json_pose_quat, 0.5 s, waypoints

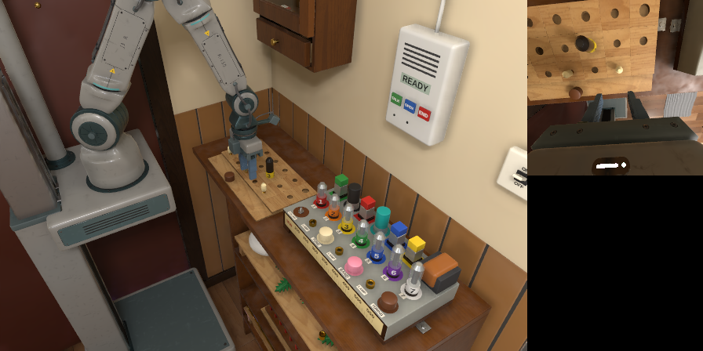R 395 -114 98, 0 -1 -100, 2 -100 1, 45. Base. Camera 39 -954 776, 34 71 -61, 88 -46 -5
{"arm": {"position": [0.395, -0.114, 0.098], "rotation": [0.005, 1.000, 0.008, -0.001], "gripper": 0.045}, "base": [0.000, 0.000, 0.000]}

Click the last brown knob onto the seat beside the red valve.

{"arm": {"position": [0.374, -0.004, 0.048], "rotation": [-0.001, 1.000, 0.008, 0.002]}}
